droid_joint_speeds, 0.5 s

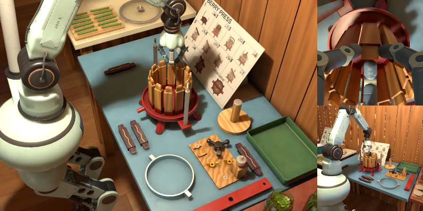R joints 3 16 107 0 48 55, 445 -23 204, 0 0 -100, 53 -85 0, 18, tips 0 -21 146, 17 11 146, -8 5 142. Torso joints 253. Base. Camera -53 -998 1136, 28 62 -73, 91 -42 -1

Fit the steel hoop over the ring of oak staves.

[0.00, 0.00, 0.00, 0.00, -0.01, 0.00, 0.82, 0.000, -0.003, 0.000, 0.003, 0.002, 0.000, -0.010, 0.005, 0.004, 0.000, 0.000, 0.000, 0.000]
